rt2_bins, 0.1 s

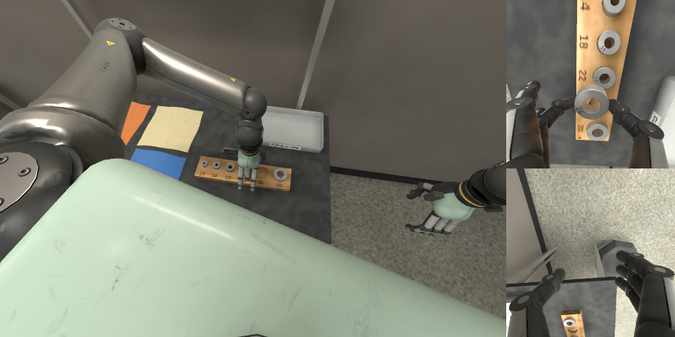R 417 -362 192, -1 0 -100, -97 -24 1, 77, tips 0 -48 145, 23 46 147, 0 47 147, -23 46 147. L 397 158 94, 0 1 -100, 97 23 0, 45, tips 0 34 145, 23 -80 144, 0 -29 146, -23 -77 145. Base. Camera 113 23 736, 41 18 -90, 39 -92 0

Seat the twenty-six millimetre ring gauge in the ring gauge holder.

0 128 128 128 128 128 128 100 128 128 128 128 128 128 128 128 128 128 128 128 135 120 126 128 127 128 194 128 128 128 128 128 128 128 128 128 128 128 128 128 128 128
